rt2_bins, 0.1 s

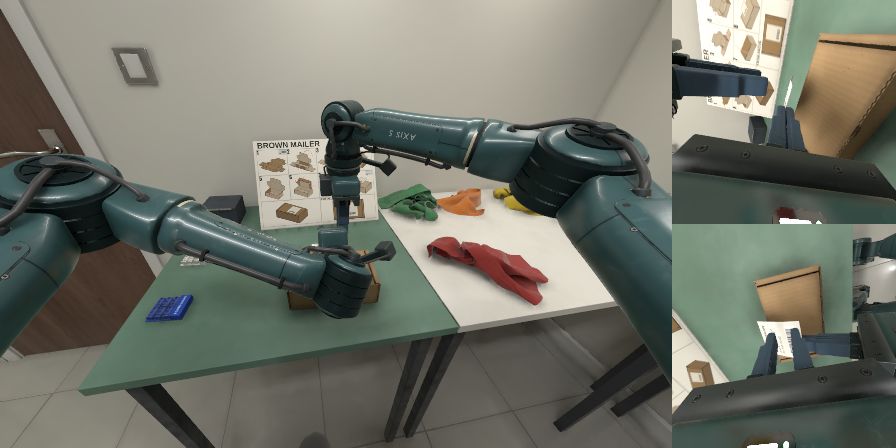R 531 -52 165, 0 0 -100, -100 -4 0, 20. L 500 -20 129, 91 4 -42, -42 -1 -91, 0. Base. Camera 119 -7 424, 85 -6 -52, -8 -100 0

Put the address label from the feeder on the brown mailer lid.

0 128 128 128 128 128 128 209 126 125 128 128 128 128 255 128 128 128
